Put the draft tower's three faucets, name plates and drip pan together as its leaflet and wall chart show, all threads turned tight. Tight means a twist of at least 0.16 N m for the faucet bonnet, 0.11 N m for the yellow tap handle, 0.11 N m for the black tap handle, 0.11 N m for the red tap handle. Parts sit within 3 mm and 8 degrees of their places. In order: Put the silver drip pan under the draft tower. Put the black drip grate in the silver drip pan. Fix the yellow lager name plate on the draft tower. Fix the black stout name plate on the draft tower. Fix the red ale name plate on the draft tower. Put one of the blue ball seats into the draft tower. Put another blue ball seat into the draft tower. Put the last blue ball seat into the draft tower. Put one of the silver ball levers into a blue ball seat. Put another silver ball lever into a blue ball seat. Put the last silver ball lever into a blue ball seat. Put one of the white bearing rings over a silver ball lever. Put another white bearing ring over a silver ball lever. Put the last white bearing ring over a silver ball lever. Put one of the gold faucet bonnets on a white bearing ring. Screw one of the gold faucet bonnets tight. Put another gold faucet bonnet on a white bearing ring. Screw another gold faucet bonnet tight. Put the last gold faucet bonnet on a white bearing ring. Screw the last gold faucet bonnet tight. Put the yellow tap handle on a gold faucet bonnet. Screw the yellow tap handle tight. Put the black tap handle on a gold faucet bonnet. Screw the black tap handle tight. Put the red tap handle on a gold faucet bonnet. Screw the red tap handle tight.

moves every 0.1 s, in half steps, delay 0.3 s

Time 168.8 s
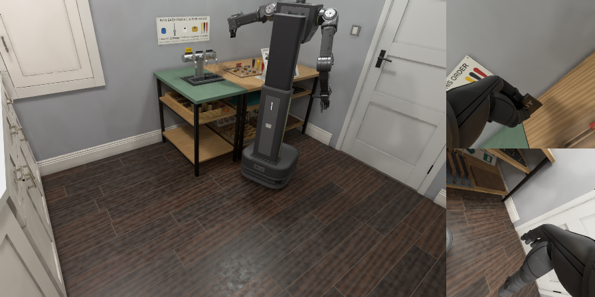C533 R715707722511598484545510589081t513490603i518589604m503590605r489590602l476588586e674605669 L536606905494599509558511419001t513469604i519456605m504456605r492464547l482465543e532569809

R502484500
hold
hold
hold
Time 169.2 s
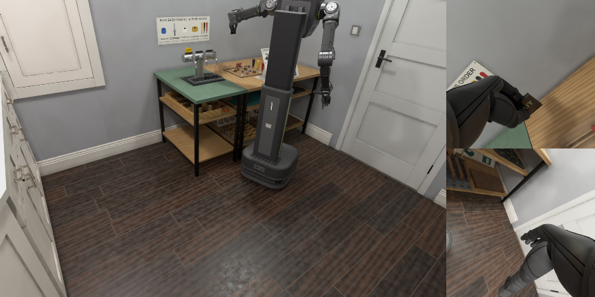C533 R715700722511598484545510589081t513490603i518589604m503590605r489590602l476588586e674597670 L536599905494599509558511419001t513469604i519456605m504456605r492464547l482465543e532560809

L484500480
L461506461502500502500
L438514437t501482493
L419518421
L409522410501500504500e484536404
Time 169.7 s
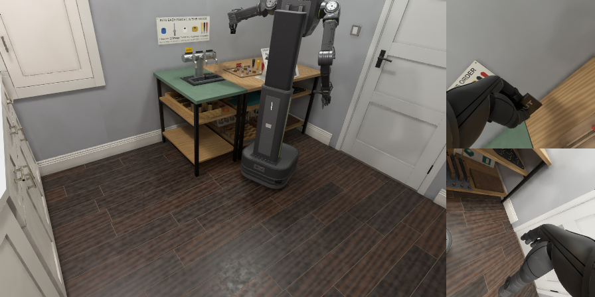C533 R715700722511598484545510589081t513490603i518589604m503590605r489590602l476588586e674596671 L534599904494599509558511419001t513469604i519456605m504456605r492464547l482465543e532559808

L404524407e487528401
L402524405e489518401
L402524405501498504500e496518407
L402524405e509530412
